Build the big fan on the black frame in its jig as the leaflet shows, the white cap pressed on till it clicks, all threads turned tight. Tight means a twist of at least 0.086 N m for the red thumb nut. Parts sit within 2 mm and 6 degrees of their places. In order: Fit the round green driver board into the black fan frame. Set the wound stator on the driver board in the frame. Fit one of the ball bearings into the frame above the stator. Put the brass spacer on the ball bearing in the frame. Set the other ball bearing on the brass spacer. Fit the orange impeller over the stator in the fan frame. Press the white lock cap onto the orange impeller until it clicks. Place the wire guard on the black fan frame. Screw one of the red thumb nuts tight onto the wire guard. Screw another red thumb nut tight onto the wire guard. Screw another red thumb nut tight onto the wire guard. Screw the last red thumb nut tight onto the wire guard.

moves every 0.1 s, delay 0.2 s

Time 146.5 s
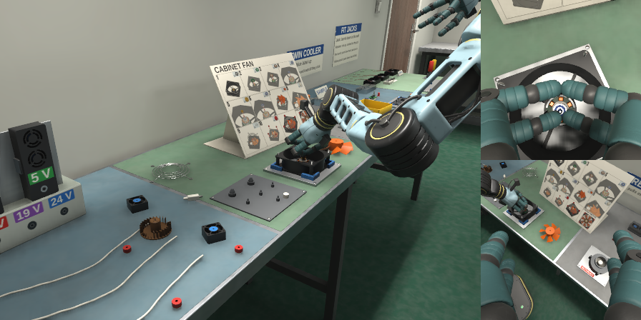C523 R640519551420560504498491600112t519434631i519566631m481566631r481434631e752520545 L543603508468579552585500553000t519508608i519493608m481493607r481510609e568558404

Lm500494501
Lm500497500
Lm500499500
hold
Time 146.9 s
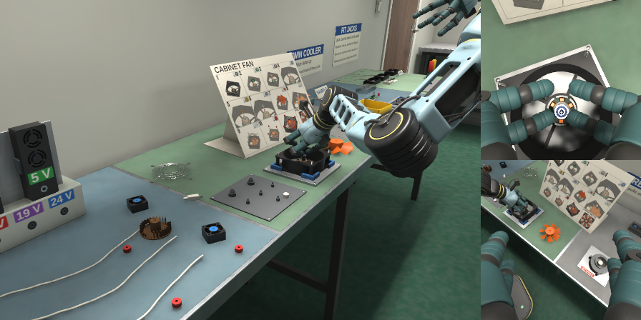C523 R639519551420560504498491600112t519434631i519566631m481566631r481434631e752520545 L542603508468579552585500552013t519515609i519486609m481485609r481515609e568558403

hold
L500488499t500508500i500492500m500492500r500508500
L503478502499500500500e497498504
L513473512496502498500e496503520
L525476525491504495500e497508541
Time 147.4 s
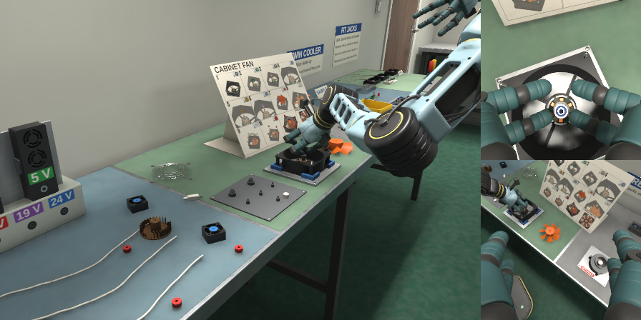C523 R639519551420560504498491600112t519434631i519566631m481566631r481434631e752520545 L542601508468579552585500552021t519519609i519482609m481482609r481518609e567558403

L535483536486506492500e498510561
L540489542482508490500e501507574
L543494544479509489500e505501581
L544497544478510489500
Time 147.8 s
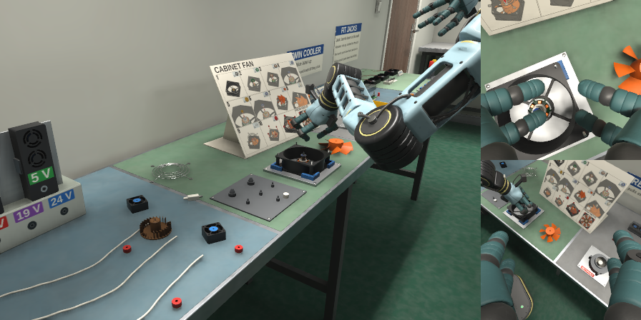C523 R639519551420560504498491600112t519434631i519566631m481566631r481434631e752520545 L551594517475586544587500548029t519523609i519477609m481477609r481523609e566559414

L544501544478510490500e509482581
L543505542478510490500e511473577
L538513539480509492500e516470571
L532521533482508493500
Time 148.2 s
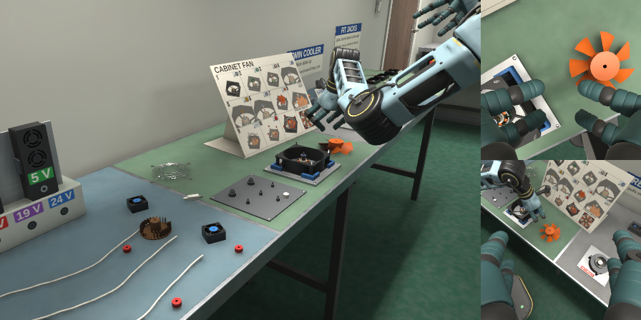C523 R640519552420560504498491600112t519434631i519566631m481566631r481434631e752519545 L566594532491597521593501538030t519523609i519477609m481477609r481523609e569558442

L522526522488505496500
L513526512493503498500
L506519504498501499500
hold
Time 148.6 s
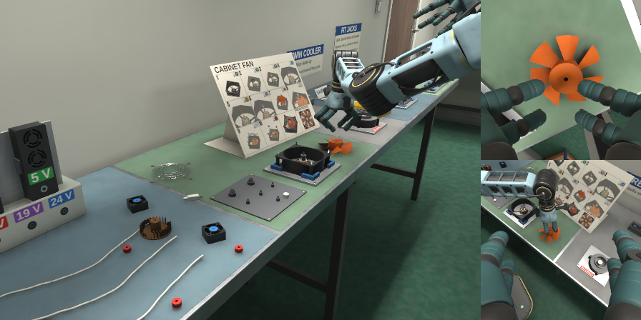C523 R640519552420560504498491600112t519434631i519566631m481566631r481434631e752520545 L577602543499600500596501529030t519523609i519477609m481477609r481523609e576549464

hold
hold
hold
hold
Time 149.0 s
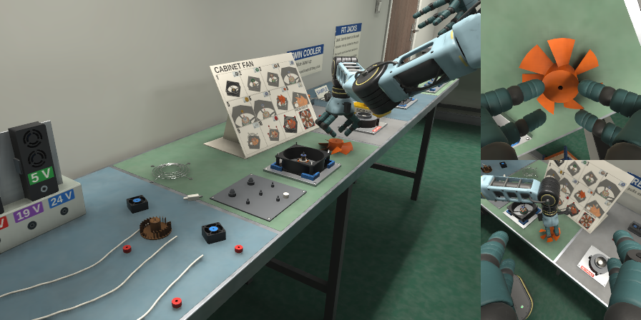C523 R640519551420560504498491600112t519434631i519566631m481566631r481434631e752520545 L578605544500600499596500529030t519523609i519477609m481477609r481523609e579549467

hold
L499500498
L498500497
hold
hold
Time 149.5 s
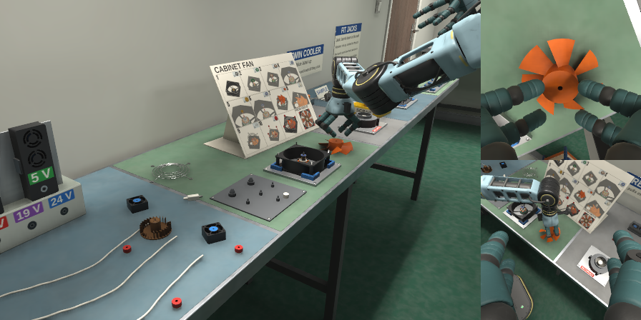C523 R640519552420560504498491600112t519434631i519566631m481566631r481434631e752520545 L578605544500600500596500529030t519523609i519477609m481477609r481523609e579549467

hold
L501506499t500504502i500496502m500496502r500504502
L501512499t500505503i500494503m500495503r500505503
L501516499i500495503m500495503r500505503
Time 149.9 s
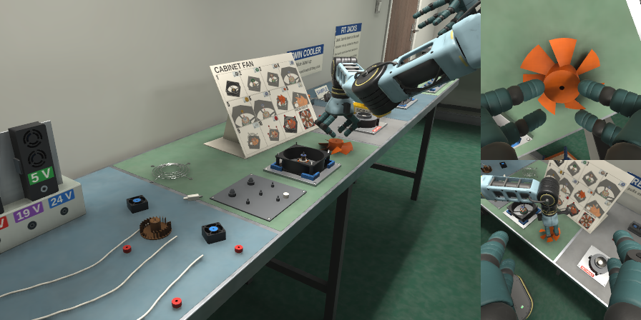C523 R640519552420560504498491600112t519434631i519566631m481566631r481434631e752520545 L578606543500600500596500529030t519523609i519477609m481477609r481523609e578549467

L501515499
L501510499
L500505498
hold
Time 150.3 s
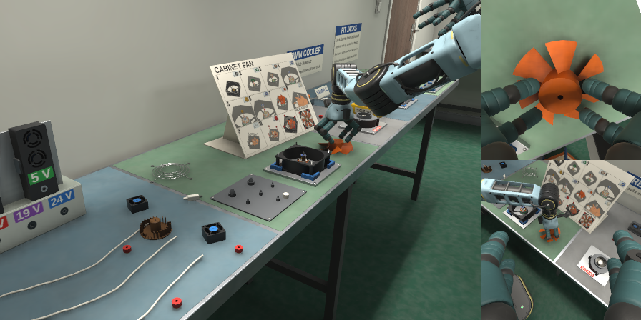C523 R640519552420560504498491600112t519434631i519566631m481566631r481434631e752520545 L578611544500600500596500529040t519528612i519472612m481472612r481528612e580550467

hold
hold
L500499499501499499500t500497497i500502497m500503497r500497497
hold
Li500503498
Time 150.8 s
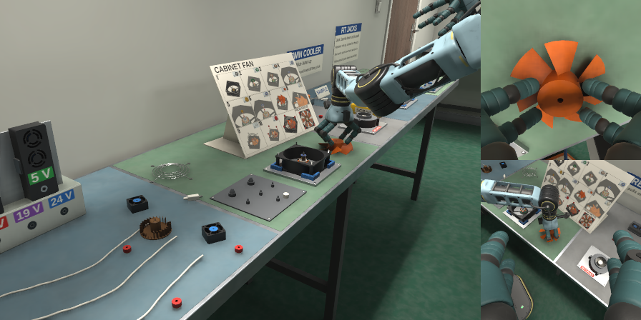C523 R640519552420560504498491600112t519434631i519566631m481566631r481434631e752520545 L578612543500600500596500529040t519528612i519472613m481472612r481528613e580550467

L500500499500499500500t500496499i500503498m500504498r500497498
L500500499500498500500t500495499i500504499m500504499r500496499
Lt500495500m500505500r500496500
L499499498500498500500i500505500m500502500r500495500
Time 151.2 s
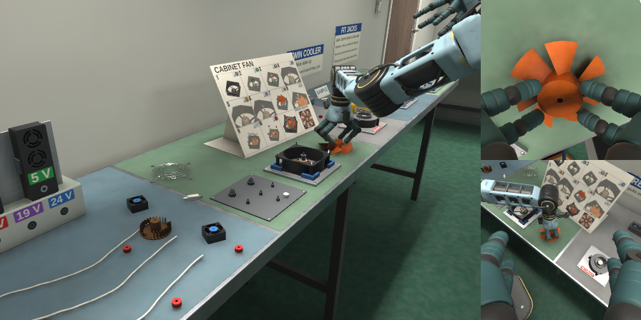C523 R640519552420560504498491600112t519434631i519566631m481566631r481434631e752520545 L578612544500600500595499530033t519524609i519475610m481475609r481525610e580550467

Lt500501500i500500499m500499500r500495500
Li500499500r500495500
Lt500498499i500503499m500503499r500498499
Lt500495498i500506497m500506497r500497497
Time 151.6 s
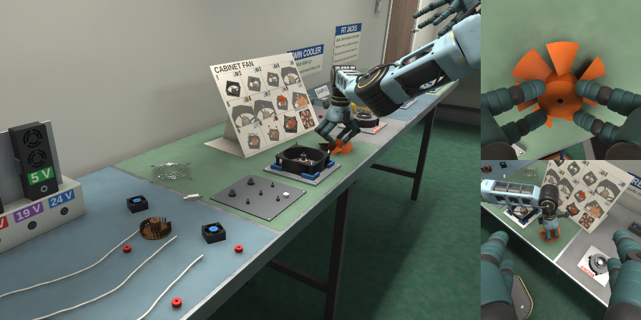C523 R640519552420560504498491600112t519434631i519566631m481566631r481434631e752520545 L578611544500600500595500532026t519521609i519478609m481478609r481520609e580550467

L500500499
Li500506497r500496497
Lm500506497r500495497
L500498498t500496498i500507497
L500490498
L499479498
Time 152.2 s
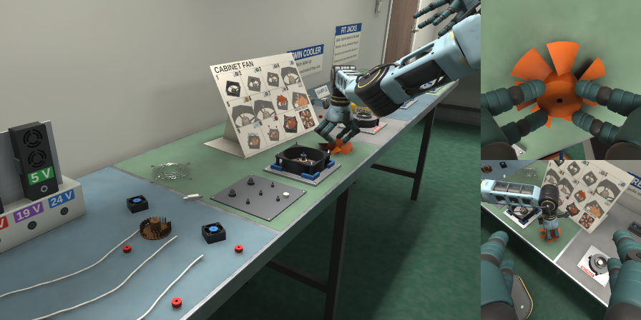C523 R640519551420560504498491600112t519434631i519566631m481566631r481434631e752520545 L578612544500600500595500532026t519520609i519478609m481479609r481519609e580550467

L496465494
L491457487
L480459474500501500500e478499479
L470467461t500495497i500509495m500508496r500493496
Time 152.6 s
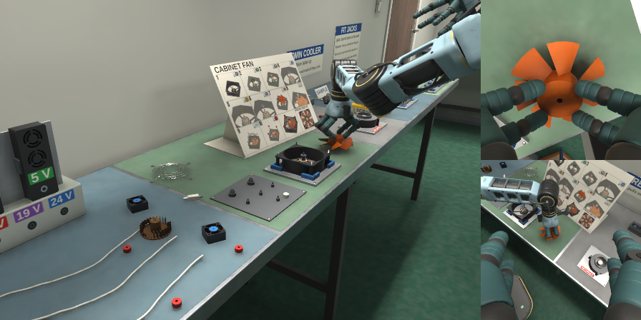C523 R640519552420560504498491600112t519434631i519566631m481566631r481434631e752520545 L578606543500600500595500532026t519520609i519478609m481479609r481519609e578549466

L461479452500502500500t500494497m500509496
L458489447499502500500i500510495
L457496446499502500500
L457500446499502500500
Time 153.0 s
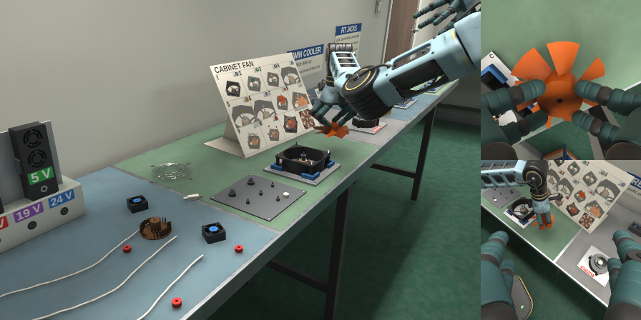C523 R640519552420560504498491600112t519434631i519566631m481566631r481434631e752519545 L569594533500600501595500531026t519520609i519478609m481479609r481519609e569549456

L459502449499502500500e483499455
L463505454499502500500
L471508464
L480510474
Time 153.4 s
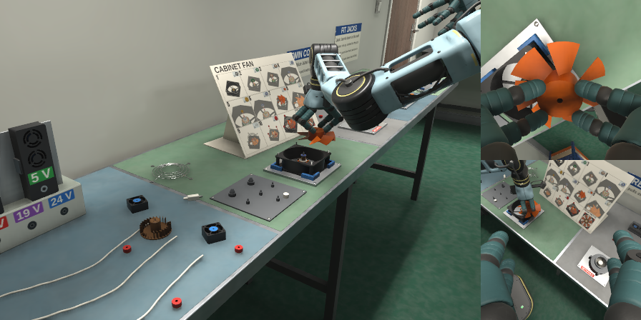C523 R640519551420560504498491600112t519434631i519566631m481566631r481434631e752519545 L554593515500600501596500529025t519520609i519478609m481479609r481519609e560549439

L489508485
hold
L499501497
hold
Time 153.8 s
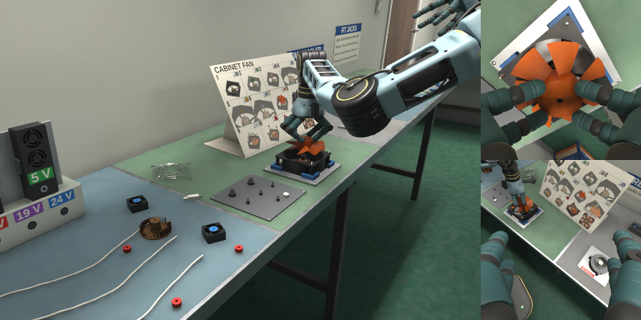C523 R639519551420560504498491600112t519434631i519566631m481566631r481434631e752519545 L545596505500600500596500528025t519520609i519478609m481479609r481519609e558549429

hold
L501503499
L501508499
L501513499
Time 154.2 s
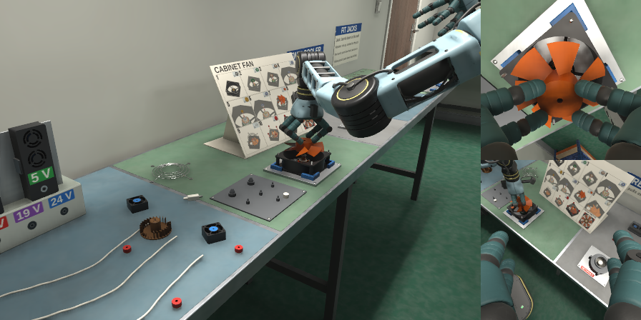C523 R639519551420560504498491600112t519434631i519566631m481566631r481434631e752519545 L545597504500600500596500528025t519520609i519478609m481479609r481519609e558549429

L501516499500500499500
L501517499
L501517499
L501515500
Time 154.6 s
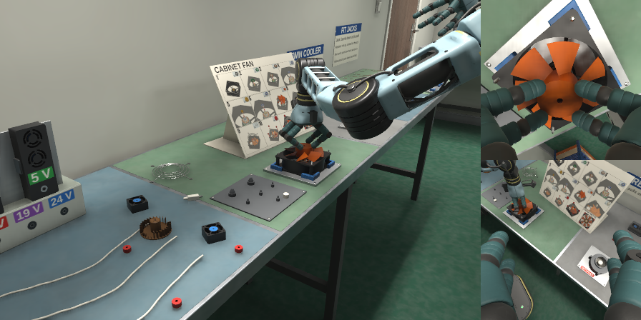C523 R639519551420560504498491600112t519434631i519566631m481566631r481434631e752519545 L545601504501600500596499528025t519520609i519478609m481479609r481519609e558550429

L501512499
L500507499
L500503499
hold
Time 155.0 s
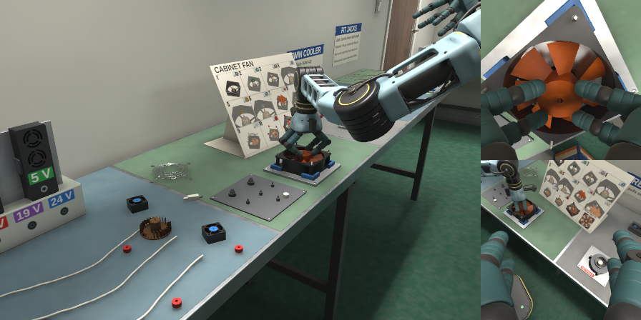C523 R639519551420560504498491600112t519434631i519566631m481566631r481434631e752519545 L545607504501600500596499528025t519520609i519478609m481479609r481519609e559551429

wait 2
Lt500497498i500505497m500505497r500496498
Lt500499500i500499500m500499500r500499500
Lt500502500i500498500m500498500r500502500
Lt500504500i500496500m500496500r500505500
Lt500508503i500493503m500493503r500508503
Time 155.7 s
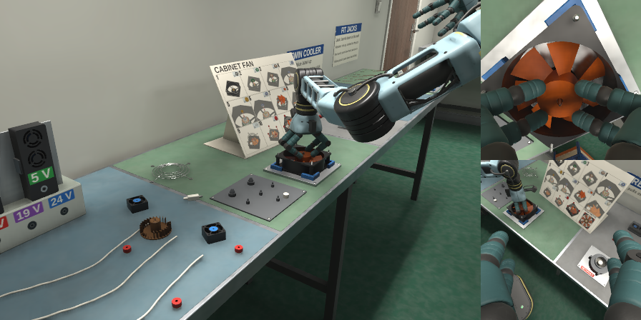C523 R639519551420560504498491600112t519434631i519566631m481566631r481434631e752519545 L545607504501600500596499528026t519520609i519478609m481479609r481519609e559551429

Lt500506503i500495503m500495503
hold
Li500499501
hold
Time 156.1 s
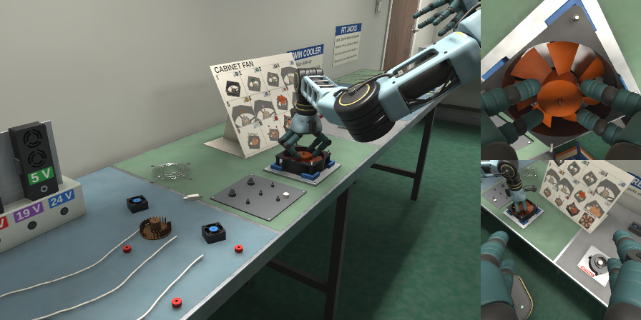C523 R639519551420560504498491600112t519434631i519566631m481566631r481434631e752519545 L545607504501600500596499528038t519527611i519473611m481473611r481526611e559551429

hold
L500488498
L499477495500497500500
L493467484500489500500
L487466471500479500500e493492476
L479472457500469500500
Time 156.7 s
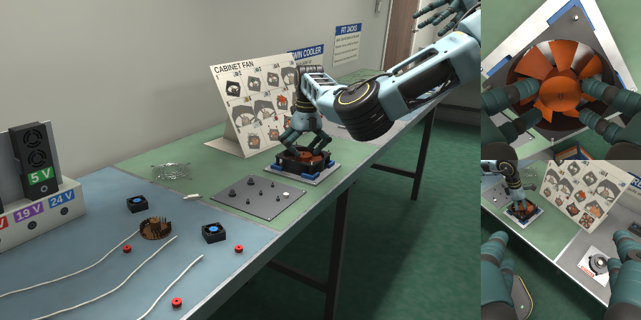C523 R639519551420560504498491600112t519434631i519566631m481566631r481434631e752519545 L545604504501600500596499529039t519527612i519472612m481472612r481527612e559550428

L475481448500463500500
L473490442499460500500
L472497441499459500500
L472504442499459500500
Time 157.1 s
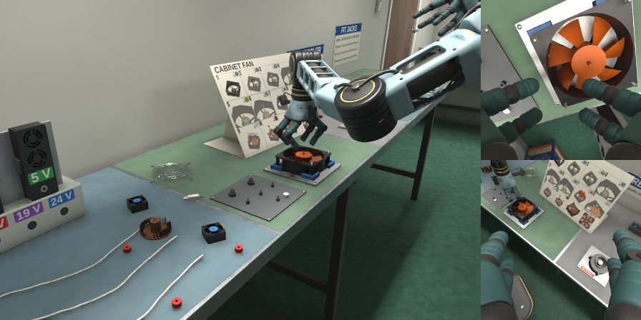C523 R640519551420560504498491600112t519434631i519566631m481566631r481434631e752520545 L539594492501600501582499557039t519527612i519472612m481472612r481527612e556547417

L473512444499459500500e505482458
L477522451499462500500e507488467
L482531460499467500500
L488535473499477500500
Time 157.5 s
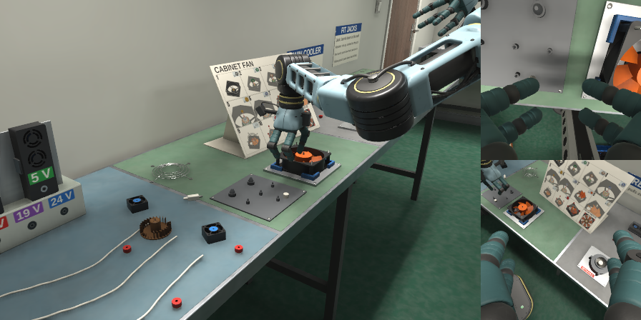C523 R639519551420560504498491600112t519434631i519566631m481566631r481434631e752520545 L529595472501600501545499589039t519527612i519472612m481472612r481527612e556540400

L494532485499487500500
L498521493
hold
L501502499500500501500
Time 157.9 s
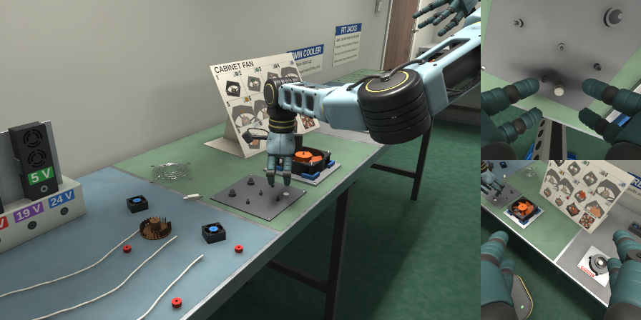C523 R639519551420560504498491600112t519434631i519566631m481566631r481434631e752520545 L524606461501600500515500599039t519527612i519472612m481472612r481527612e559540394

hold
hold
hold
hold
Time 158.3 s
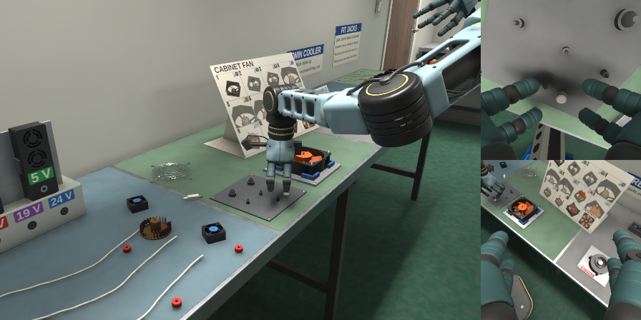C523 R639519551420560504498491600112t519434631i519566631m481566631r481434631e752520545 L523609460501600500513500599039t519527612i519472612m481472612r481527612e559541394

L501499500
L502499500
L502499500
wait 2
L501502500t500497497i500503497m500503497r500497497
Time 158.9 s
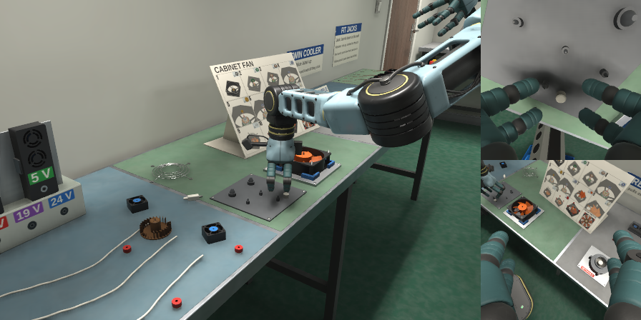C523 R639519551420560504498491600112t519434631i519566631m481566631r481434631e752520545 L524609461500600500513500599039t519527612i519472612m481472612r481527612e559541394

L500505500501500500500t500490497i500509497m500509497r500491497
L500508500i500509497m500510498r500491498
L500510500t500500499i500501499m500501499r500499499
L501511500t500497498i500505497m500505497r500495497
L501510500t500498500i500502499m500502499r500498499
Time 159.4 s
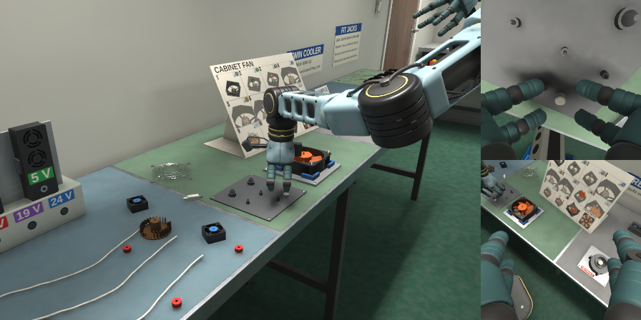C523 R639519551420560504498491600112t519434631i519566631m481566631r481434631e752520545 L523610461501600500513500599025t519520609i519478610m481479610r481521610e559541394

L501508499t500495499i500506498m500506498r500494498
L501506499t500495498i500507497m500507497r500493497
Lt500500501i500501501m500501501r500499501
hold
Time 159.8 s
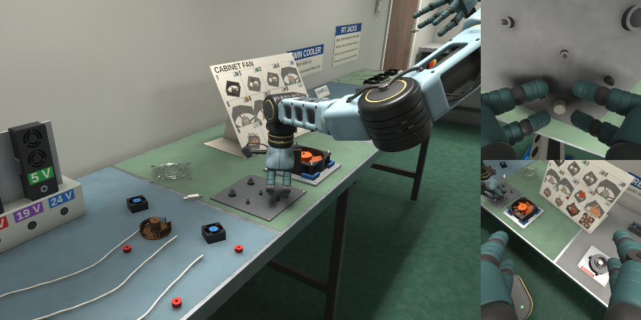C523 R639519551420560504498491600112t519434631i519566631m481566631r481434631e752520545 L523614461501600500513500599020t519517608i519482608m481482608r481518608e560543395

hold
Lt500496500i500504501m500504501r500496501
L500500499500499501500t500495500
L500500499500498501500t500495500i500505500m500505500
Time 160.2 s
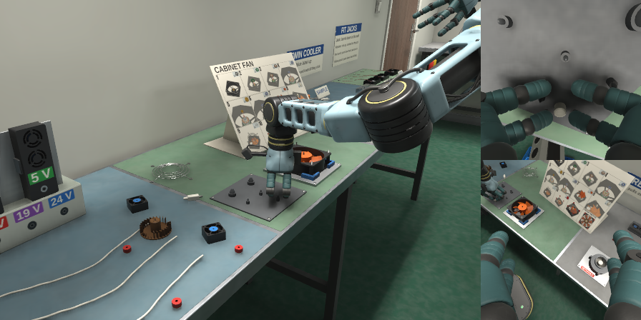C523 R639519551420560504498491600112t519434631i519566631m481566631r481434631e752520545 L523615461501600500513500599018t519517609i519483609m481484609r481516609e560543395

Lt500495500i500505500m500505500r500495500
L501500499500498500500t500495500i500505500m500505500r500495500
Lt500495500i500505500m500502500r500498500
Lt500495500i500505500m500499500r500501500
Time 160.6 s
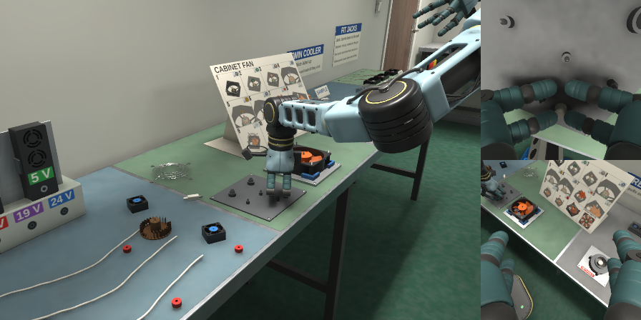C523 R639519551420560504498491600112t519434631i519566631m481566631r481434631e752520545 L523615461500600500512500599005t519510609i519489609m481490609r481510609e560543395

L500501500t500500499i500500499m500501499r500499499
Lt500500499i500502498m500504498r500496498
Li500501498m500503499r500497499
L501500499t500499499i500503498m500505498r500495498
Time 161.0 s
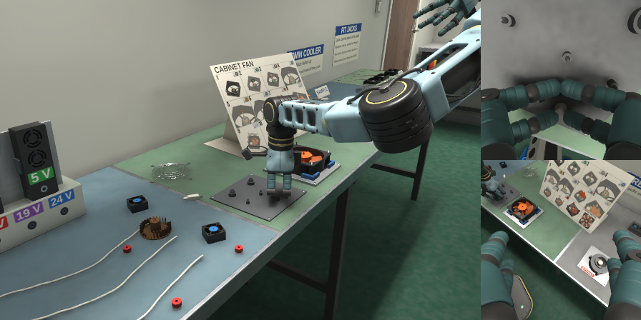C523 R639519551420560504498491600112t519434631i519566631m481566631r481434631e752520545 L523615461500600500511500599000t519507609i519492609m481490609r481510609e560544395

hold
L501497499r500495497
L501487499i500500499m500503498r500497498
L501474501m500503498
L503460506
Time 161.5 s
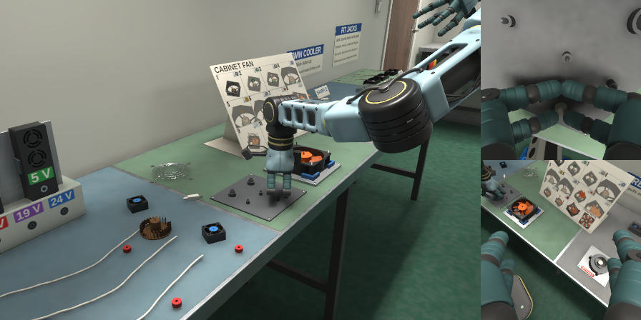C523 R639519551420560504498491600112t519434631i519566631m481566631r481434631e752520545 L523614461500600500511500599000t519507608i519494608m481490609r481510609e560543395

L507454516500501500500i500501500
L513454530r500496498
L518462544500502499500t500498499i500504498m500506496r500493496
L522474554t500497498i500505497m500507495r500493495
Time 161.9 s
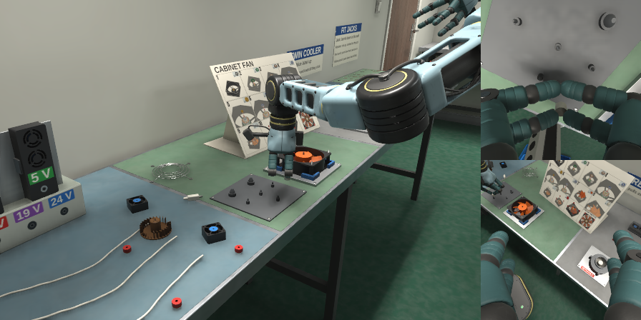C523 R639519551420560504498491600112t519434631i519566631m481566631r481434631e752520545 L524601464500600500511500599000t519507608i519493608m481490609r481510609e558539395

L524486560500502500500t500500501i500501500m500503498r500497498
L525495563500502500500t500501500e503524558
L525502561501502500500e506520558
L523508556501502500500i500500499e509516554
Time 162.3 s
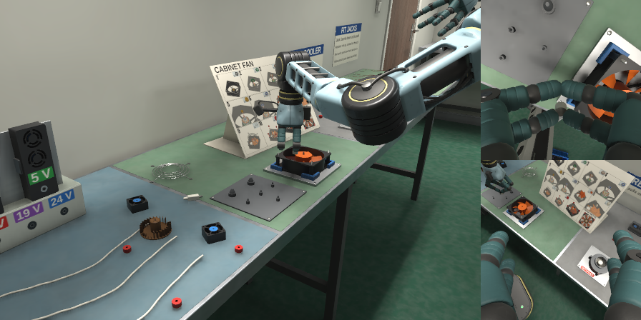C523 R639519551420560504498491600112t519434631i519566631m481566631r481434631e752520545 L532593483500600500513500599000t519507608i519494608m481490609r481510609e556545408

L519514547t500499500i500501499r500496498
L514519532501501501500t500497498i500504497m500506495r500493495
L508519518t500496497i500506496m500509494r500491494
L504513507t500497498i500505497m500508495r500492495
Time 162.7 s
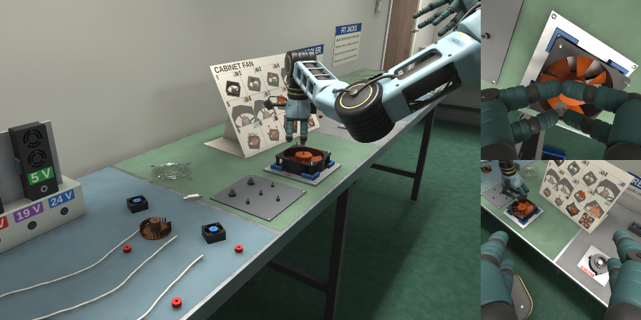C523 R640519552420560504498491600112t519434631i519566631m481566631r481434631e752519545 L539596502501600500515500599000t519507608i519493608m481490609r481510610e559551427

Lt500500501i500499500m500503498r500497498
hold
hold
L500500499
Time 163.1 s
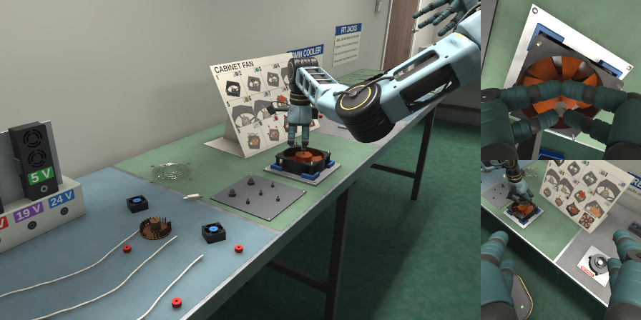C523 R639519551420560504498491600112t519434631i519566631m481566631r481434631e752519545 L540600505500600501515499599000t519507608i519494608m481490610r481510610e561552431

Lt500498498i500503498m500505496r500495496
L501501498t500496497i500506496m500508494r500492494
L501502498t500497497i500505496
L501504498t500501500i500499500m500503498r500497498
L501506499i500500501
L501508499
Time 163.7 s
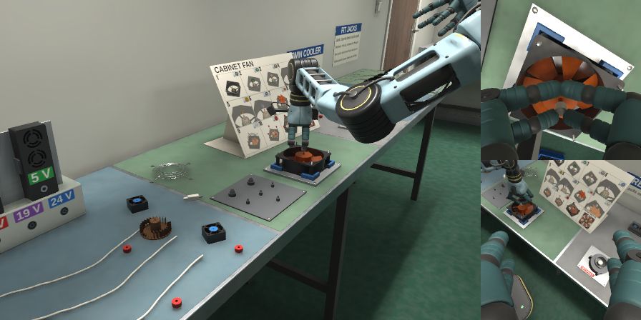C523 R639519551420560504498491600112t519434631i519566631m481566631r481434631e752519545 L541601505500600501515499599000t519506607i519494607m481490609r481510610e561553431

L501507499i500501500
Lt500498499i500503498m500505496r500495496
Lt500496498i500505496m500508494r500492494
L501501499
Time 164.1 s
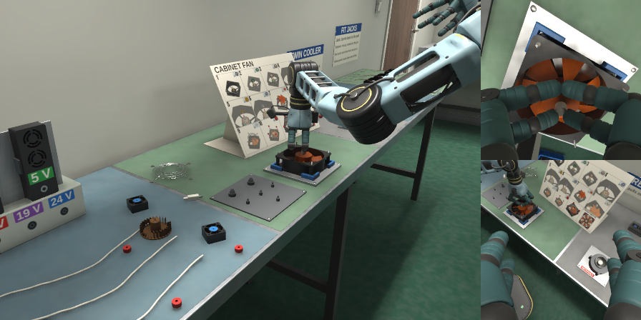C523 R639519551420560504498491600112t519434631i519566631m481566631r481434631e752519545 L541603505500600501515499599000t519507608i519493608m481490609r481510610e561553431

Lt500500501i500499500m500503498r500497498
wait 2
L501503499499500500500t500500499
L501505499t500499498i500503498m500505497r500495497
L501506499t500497497i500506496m500508495r500492495
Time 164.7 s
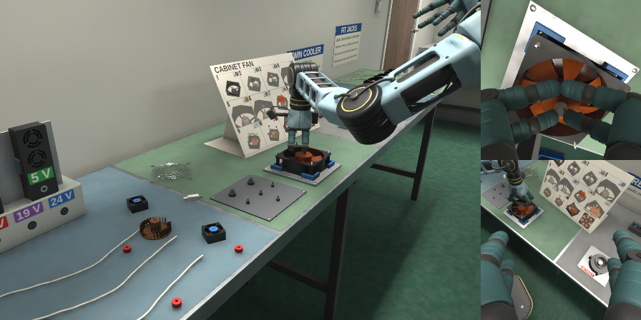C523 R639519551420560504498491600112t519434631i519566631m481566631r481434631e752519545 L541604505500600501515499599000t519507609i519493608m481490609r481510609e561553431

L500507499500500500500r500492495
L499509499t500499500i500501500m500504498r500496498
L499510499t500500501i500499501m500503499r500497499
L499511499
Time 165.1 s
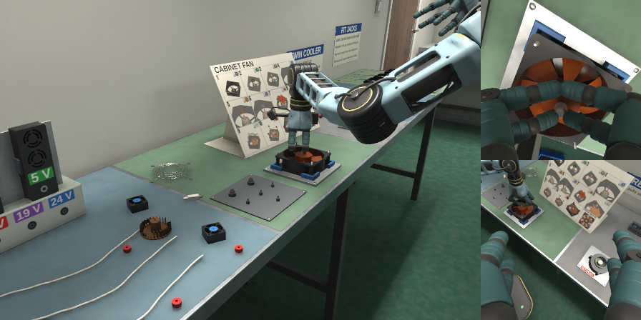C523 R640519551420560504498491600112t519434631i519566631m481566631r481434631e752519545 L541604505500600500515500599000t519506607i519494607m481490609r481510609e561553431

L499512499
hold
Lt500499499i500502498m500505500r500496500
hold
